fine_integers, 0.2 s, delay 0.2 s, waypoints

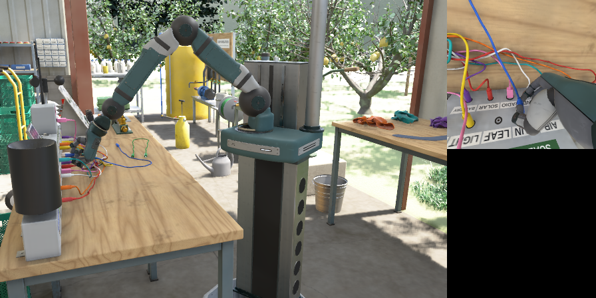R 493 -491 99, 37 -88 -31, 24 41 -88, 2, tips 18 34 106, 18 57 109, 7 46 62. Base. Camera 1286 722 482, -79 -55 -25, -57 82 1
49277,-49145,9862,-57,22338,-14937,228,1766,3434,10641,1826,5746,10876,654,4580,6242,0,0,0

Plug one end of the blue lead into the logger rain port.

49890,-49642,9796,-117,22392,-14859,17,1914,4881,9799,2163,4250,9874,656,4577,6252,-3,0,-4
